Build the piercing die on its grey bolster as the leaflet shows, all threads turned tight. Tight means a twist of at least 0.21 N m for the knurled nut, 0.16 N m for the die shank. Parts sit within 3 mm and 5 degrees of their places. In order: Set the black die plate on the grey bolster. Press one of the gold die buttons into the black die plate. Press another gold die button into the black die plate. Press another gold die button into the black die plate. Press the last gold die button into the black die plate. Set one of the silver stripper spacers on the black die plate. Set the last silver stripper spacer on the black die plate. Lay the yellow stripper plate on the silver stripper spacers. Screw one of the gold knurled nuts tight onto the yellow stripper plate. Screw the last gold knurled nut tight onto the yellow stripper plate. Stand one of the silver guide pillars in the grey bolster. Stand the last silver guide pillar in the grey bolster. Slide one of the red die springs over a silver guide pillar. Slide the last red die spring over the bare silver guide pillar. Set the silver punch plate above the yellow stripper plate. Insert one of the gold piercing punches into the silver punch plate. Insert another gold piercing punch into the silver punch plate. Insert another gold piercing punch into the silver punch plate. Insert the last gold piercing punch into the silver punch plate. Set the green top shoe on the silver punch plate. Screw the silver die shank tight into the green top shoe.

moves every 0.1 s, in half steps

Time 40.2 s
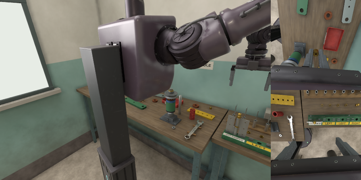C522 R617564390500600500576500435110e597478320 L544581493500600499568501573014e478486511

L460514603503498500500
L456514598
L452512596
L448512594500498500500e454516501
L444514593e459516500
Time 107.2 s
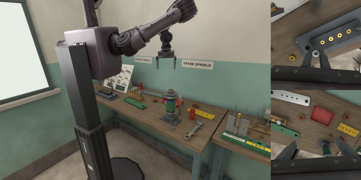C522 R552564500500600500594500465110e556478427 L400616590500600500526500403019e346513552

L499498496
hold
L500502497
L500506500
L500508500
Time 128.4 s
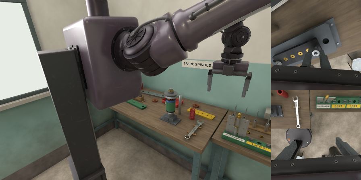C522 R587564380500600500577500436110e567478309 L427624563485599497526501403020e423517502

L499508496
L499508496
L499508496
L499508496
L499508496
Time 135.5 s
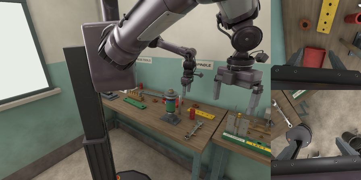C522 R576564354500600500535500406110e525478303 L589612486497600501432498427072e529513519

L545538416500510497500
L544540412497512497500
L545540413499512496500
L542546419500512497500
L537552428500510497500
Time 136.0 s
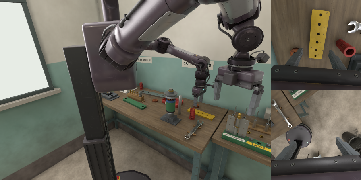C522 R576564354500600500535500406110e525478303 L602625463499600500424499435072e542521496

L523554455499506496500
L507548484
L499528498
L495508504
hold
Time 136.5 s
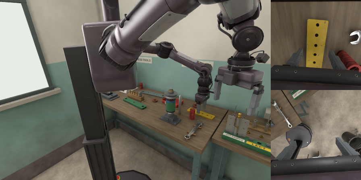C522 R576564354500600500535500406110e525478303 L604633459500600500423500436072e544527486

hold
hold
hold
hold
L495498504
hold
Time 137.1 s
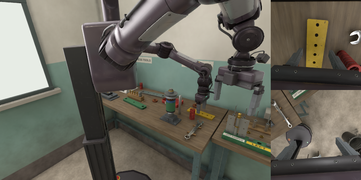C522 R576564353500600500535500406110e525478303 L604633459501600500423501436072e544527487

hold
hold
L495514504
L497528505498500501500
L495530504
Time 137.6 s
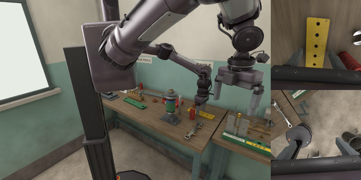C522 R576564354500600500535500406110e525478303 L604637459500600500423500436072e544530485

L497522503500500500500
hold
hold
hold
L495498504500500500460
L497498503500500500460
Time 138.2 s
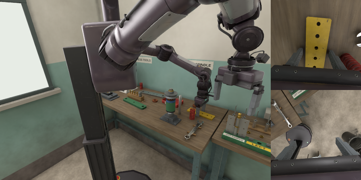C522 R576564354500600500535500406110e525478303 L604640460500600500423500436072e544532483

L496500501500500500460
hold
L495498504500500500460
L497496503500500500490
L497496503500500500490
L497496503500500500490
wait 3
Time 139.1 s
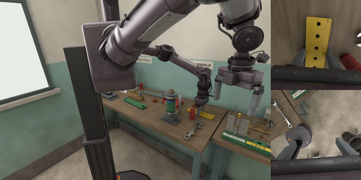C522 R577564354500600500535500406110e525478303 L604640460500600500423500436056e544532482

hold
hold
L494496502
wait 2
L493464504
L486434509500504500500
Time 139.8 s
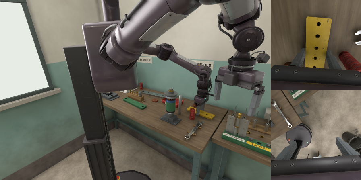C522 R577564353500600500535500406110e525478302 L604636460500600500423500436056e544530485

L474412522499512498500
L452406537500518500500
L443408547500522500500
L440414550500526500500
L438418548498528501500
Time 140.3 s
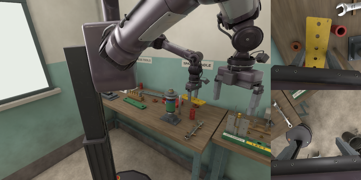C522 R576564354500600500535500406110e524478302 L591613471500600500412500453056e537514508

L440418550500526500500
L440418550500526500500
L442422545500526500500e451446548
L452434537500522500500e460446533
L465450526500516500500e469466523
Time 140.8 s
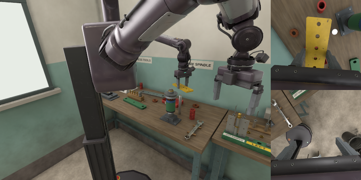C522 R576563354500600500535500406110e525479303 L576595482501600500404501474056e523501525

L480470514e486484509
Le502496499
hold
hold
L496494498500500500500
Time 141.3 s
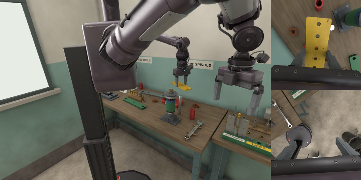C522 R577564354500600500535500406110e525478303 L575593484500600500403500475056e520499527

hold
L496494498
hold
L497494497
hold
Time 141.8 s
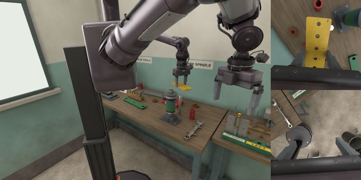C522 R576564354500600500535500406110e525478303 L575593483500600500403500475056e520499527

hold
L497494500
B499502503
B495507511
B490516524
B484524536
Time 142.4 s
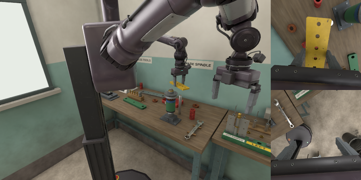C522 R577564359499600501538501408110e526478308 L571593488500600501404500472056e514499532

B479531547
B474537557
B471542565
B468545570
B466547573
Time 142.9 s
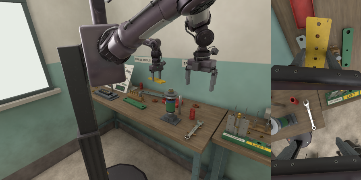C522 R569564401500600500555500417110e530478343 L537593526500600500411500454056e468499559

B465548575
B466548575
B467546573
B469543568
B472539561
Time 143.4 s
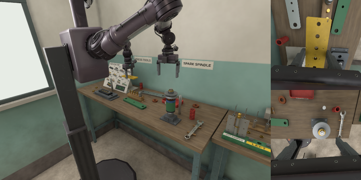C522 R541564459500600499578500438110e524478387 L473593569500600500430500429056e404499577

B477533552
B482527542
B487520531
B492512519
hold
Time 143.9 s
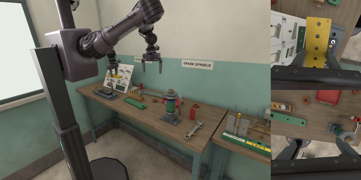C522 R523564482500600499586500450110e516478409 L440593581500600500441500420056e371499579

hold
L499494496 B500500500
L477500498500508500500
L450510499500516500500
L439532501500518500500
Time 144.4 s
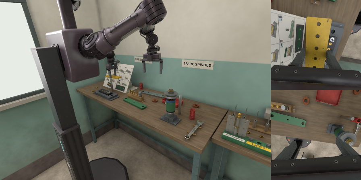C522 R524564481500600500586500450110e516478409 L436595580500600500436500423056e366500579

L446554500500518500500
L467570498500512500500
L490574498
L500558497
L500538497
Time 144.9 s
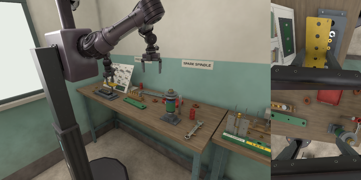C522 R523564482500600500586500450110e516478409 L428614581499600500429500429056e364507580

L499516496
L496500495
hold
hold
hold
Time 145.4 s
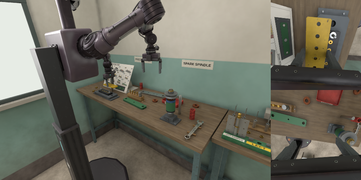C522 R523564482500600500586500450110e516478409 L428617580500600500429500429056e364509580

hold
L502494499
L503494500
hold
hold
